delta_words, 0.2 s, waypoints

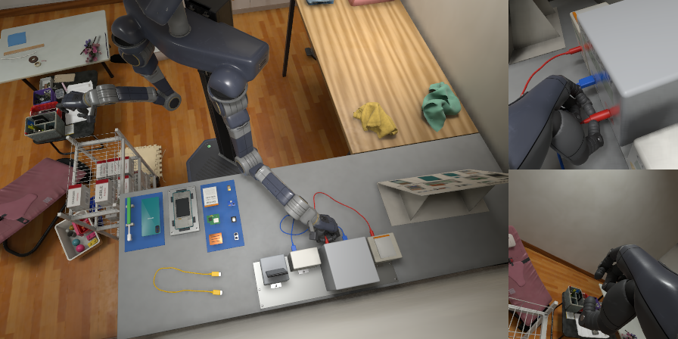R -767 970 699, -50 86 3, -86 -50 6, 17, tips 17 25 106, 17 69 108, 7 43 74, -10 40 66, -21 39 60. L 263 1114 202, 8 90 -43, -98 0 -18, 0, tips 17 -35 106, 18 -56 108, 7 -45 63, -10 -43 55, -22 -42 51. Base. Camera 1157, -1 91 41, 100 1 0

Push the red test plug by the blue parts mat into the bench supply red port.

R right 0 tipaway 0 open 1t500500501i501501500m500500500r500500499l500500500 L left 1 near 2 tipaway 0 open 1t500502500i500499500m500500499r500500500l500500500 B500500500
